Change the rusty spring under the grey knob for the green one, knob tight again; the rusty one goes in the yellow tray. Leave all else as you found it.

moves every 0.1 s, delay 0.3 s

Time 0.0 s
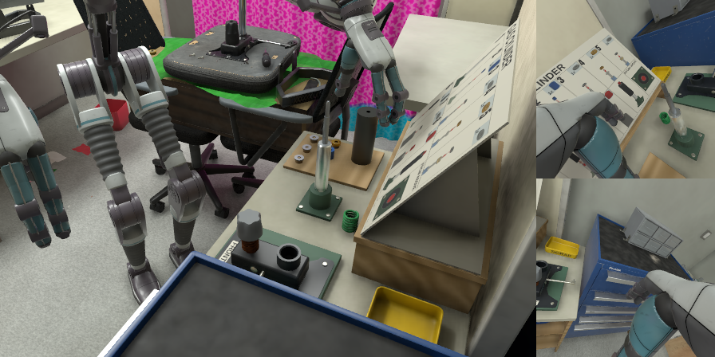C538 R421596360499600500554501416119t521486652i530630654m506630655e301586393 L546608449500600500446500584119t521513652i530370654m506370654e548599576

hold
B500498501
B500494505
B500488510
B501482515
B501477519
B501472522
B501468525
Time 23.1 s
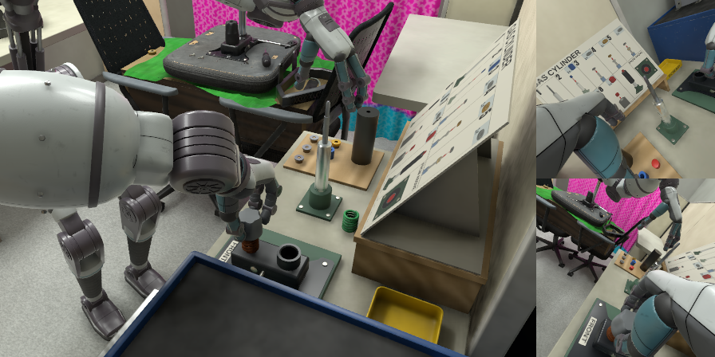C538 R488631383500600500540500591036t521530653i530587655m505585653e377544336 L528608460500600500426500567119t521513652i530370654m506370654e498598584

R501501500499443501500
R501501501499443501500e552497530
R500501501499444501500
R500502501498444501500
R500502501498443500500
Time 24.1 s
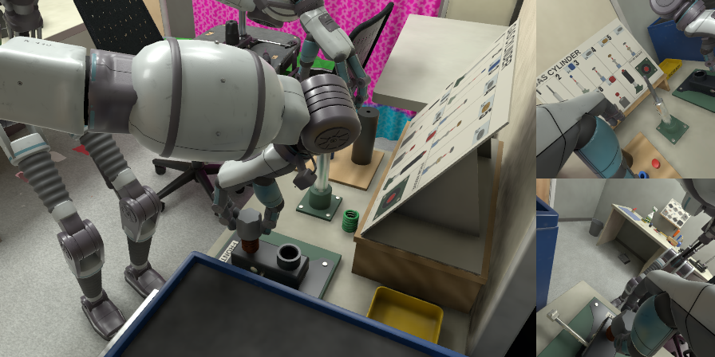C538 R489631383501600501400501502036t522530653i530587654m505584653e416542358 L528608461500600500426500567119t521513652i530370654m506370654e498598584

R499502501499443499500
R498502500499443499500
R498502500499444499500
R498502500499444499500e476474485
R499502500500443499500
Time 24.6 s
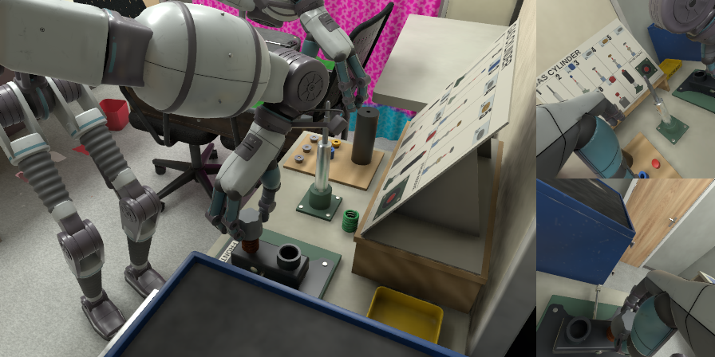C538 R489631383500600501437500422036t522530653i530587654m505584653e414530357 L528608461500600500426500567119t521513652i530370654m506370654e498598584

R499502500500443500500
R499502499500444500500e458483476
R499502499500444499500e456484478
R499502499501443499500
R499502499501444499500e455488481
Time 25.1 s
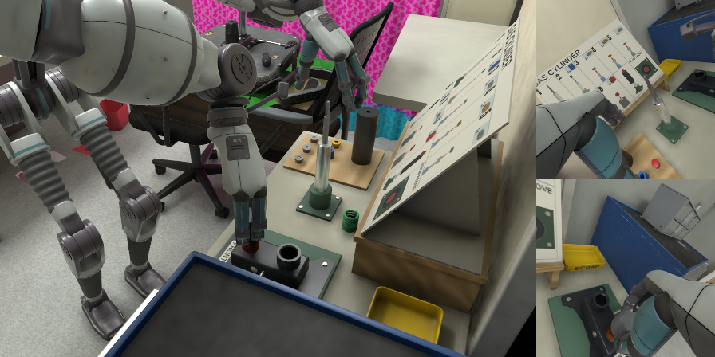C538 R489631383499600499543500409036t521530653i530587654m505584653e399518348 L528608461500600500426500567119t521513652i530370654m506370654e498598584

R499502499501446499500t502528492i500480495m501494498
R499502499501453499500t501513497i500491498m500497499e477488494
R499502499501463500500t500499500i499500500m499500500e485493496
R500502499501478500500i499501500m500501500e489502495
Rt500499500
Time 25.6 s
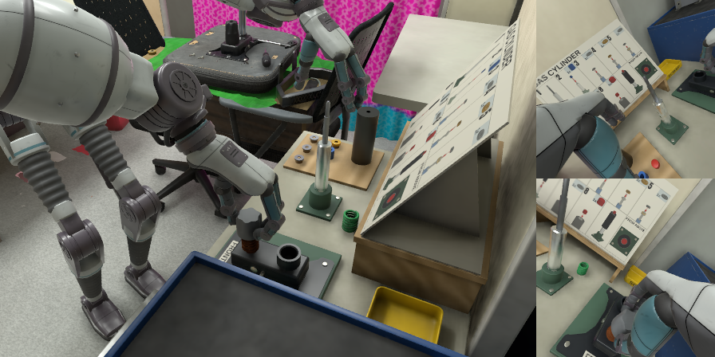C538 R488631383499600499597500476036t521530653i530587655m505585653e381510341 L528608460500600500426500567119t521513652i530370654m506370654e498598584

R500501500501503499500i500501500m501501500e491520492
R500499500500512500500t500499500i500502500m500502500e487532488
R499500499501524500500t500495500i500505500m500506500
R500500499500536500500t500490500i501510500m500511501
R501500500500547500500t500489500i500511500m500512501e521523504
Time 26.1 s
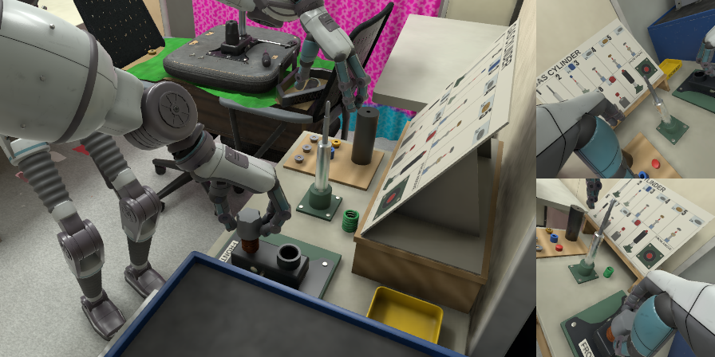C538 R488631384500600500600500498041t521527653i529589655m505586653e376517338 L528608461500600500426500567119t521513652i530370654m506370654e498598584

R501500501500553500500t500493500i500506500m501508501
R501500501499556500500e545514517
R501501501499557501500
R501501501499557501500e554511527
R500501501499557502500e552509529
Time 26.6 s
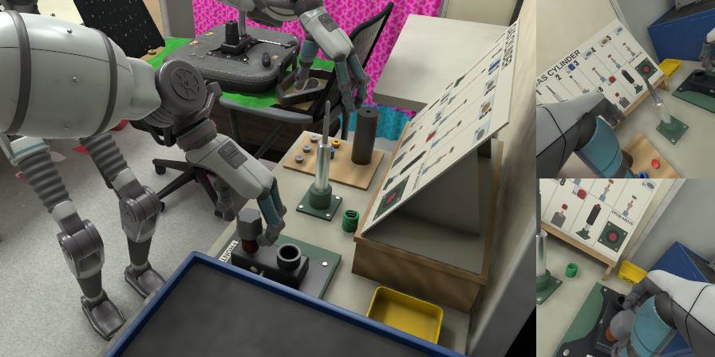C538 R488631383500600502571501429063t521516653i530600655m506599655e386530340 L528608460500600500426500567119t521513652i530370654m506370654e498598584

R500500501499557502500e547509529
R500500501499557502500e542500529
R501500501499557502500e538493529
R501500501500557502500e528503522
R501500501500557502500
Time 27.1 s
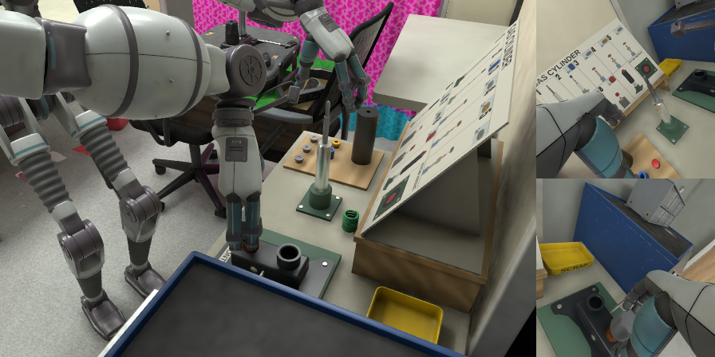C538 R488631383501600501465501406064t521516653i529600655m506600655e409534353 L528608460500600500426500567119t521513652i530370654m506370654e498598584

R501501500501557502500e511516509
R501500499501557501500
R501499499500557501500
R500500499501557501500
R500499499501557500500e480513484
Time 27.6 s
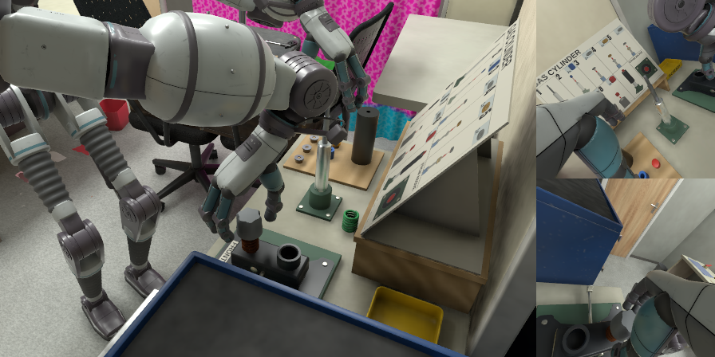C538 R488631383501600500404501472064t521516653i529600655m506600655e417540359 L528608460500600500426500567119t521513652i530370654m506370654e498598584

R500499499501557500500
R500499500501557500500t500502500i500499500m500499500
R501499499502557500500t500503500e458505473
R501499499502557499500t501507500i500496500m500498500
R500499499501558499500t500502500i500498500m500498500
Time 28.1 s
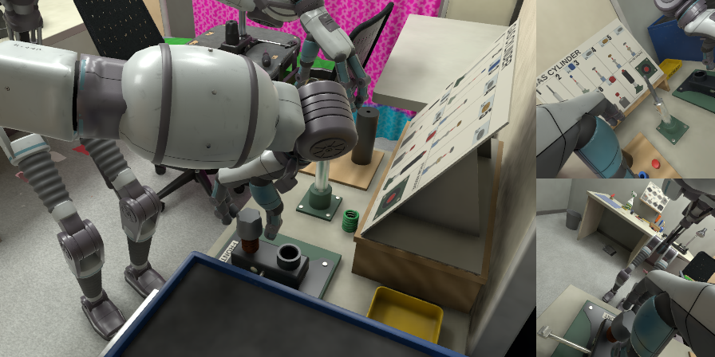C538 R488631383500600499427501568064t521516653i529600655m506600655e406547351 L528608460500600500426500567119t521513652i530370654m506370654e498598584

R500499500501558499500t500501500m500499500
R500498500502551498500t500509499i500494499m500496499
R500498500502542498500t500501500i500498500m500498500e463484485
R501499500502528498500t500503500i500495500m500495500
R501499501501515499500t500503500i500494500m500493500
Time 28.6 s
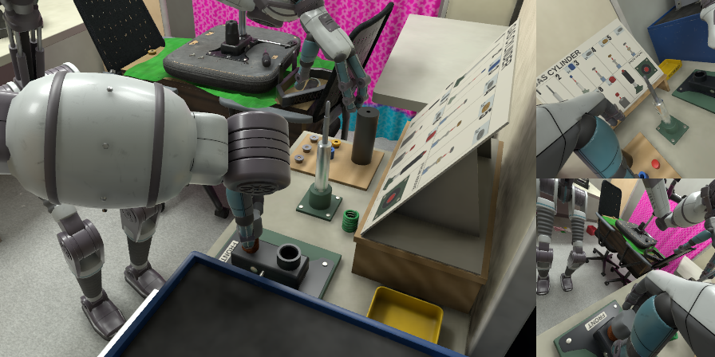C538 R488631383499600498521502598057t521520653i529597655m506598655e381545338 L528608460500600500426500567119t521513652i530370654m506370654e497598584

Rt500508500i500490500m500490500
R500500500500501499500t500510500i500489500m500489500
R501500499t500503500i500499500m499500500
Rt501511498i500492498m500499499
Rt502524493i500484495m500495497
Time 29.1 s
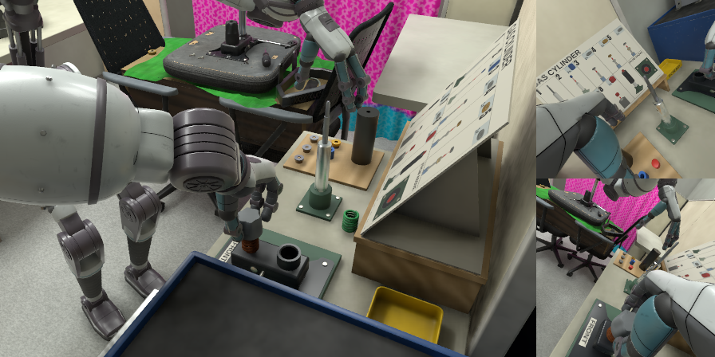C538 R488631384500600500553500585039t522528653i530588655m506586655e375540335 L528608460500600500426500567119t521513652i530370654m506370654e498598584

R501501500500492500500t502530491i500479494m500492497
R501500500500480500500
R501500500500465500500t502530491i499476493m501490497
R501501500499453500500
R501501501499446500500
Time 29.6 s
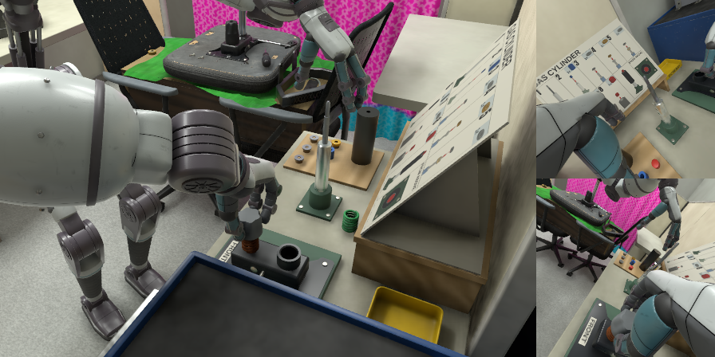C538 R488631383500600500546500589036t522530653i530588655m505586653e377543336 L528608460500600500426500567119t521513652i530370654m506370654e498598584

R501501501499444501500
R501501501499443501500e554498530
R500502501499443501500
R500502501498443501500
R500502501498444501500
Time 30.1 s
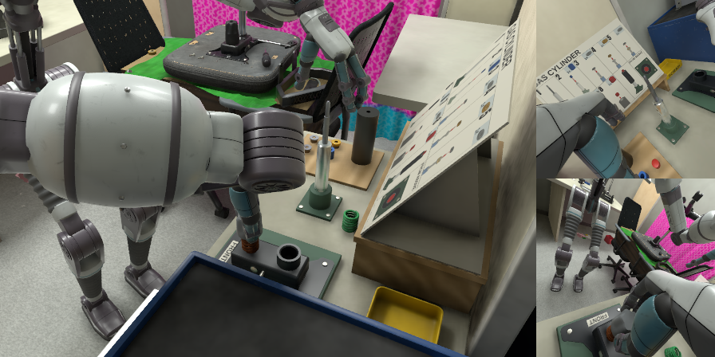C538 R488631383501600501451500587036t522530653i530587654m506585654e400548347 L528608460500600500426500567119t521513652i530370654m506370654e498598584

R500502501498444500500e526485520
R499502501498443500500
R499502501498443500500
R499502501498444500500
R499502501499444500500e500475501
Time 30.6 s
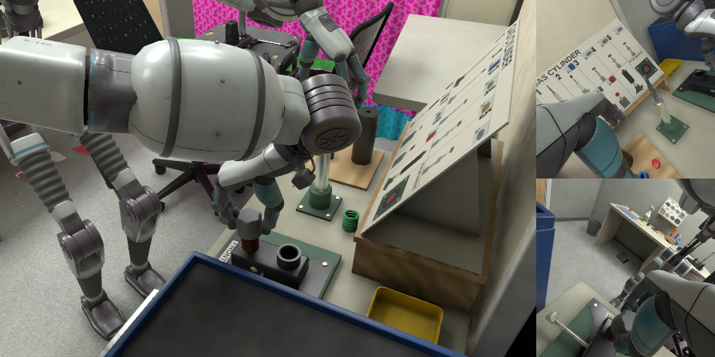C538 R489630383501600501400501505036t522529653i530586654m506584653e416542358 L528608460500600500426500567119t521513652i530370654m506370654e498598584

R499503501499443500500
R499503500499443500500
R499502500499444499500t502532490i499478494m500492498
R499502500499444499500e475474484
R499502500500443499500
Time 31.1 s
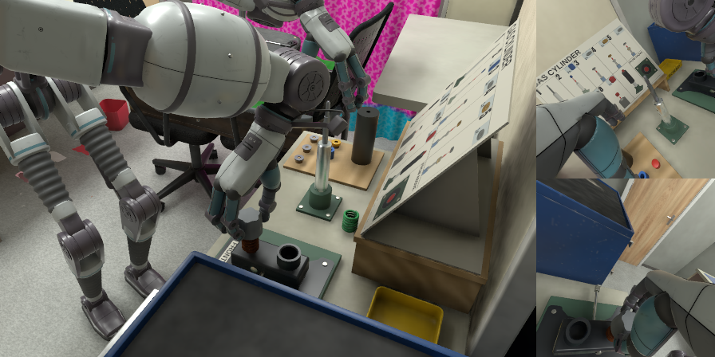C538 R489630383500600501436500423036t523530653i530587654m506584653e415530358 L528608461500600500426500567119t521513652i530370654m506370654e498598584

R499502500500443500500
R498502499500444499500e459481478
R498502499500444499500
R499502499501443499500
R499502499501444499500e455488481
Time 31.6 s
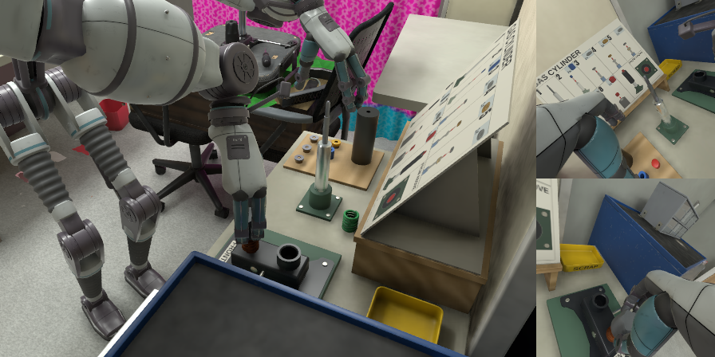C538 R489630383499600500541500409036t522530653i530587654m505584654e399518348 L528608461500600500426500567119t521513652i530370654m506370654e498598584

R499502499501446499500t502530491m501492498
R499502499501452500500t501515497i500489498m500496499e477487494
R499502499501462500500t500499500i500499500m500499500e483493495
R500502499501476499500i500501500m500501500e488501495
Re492507495
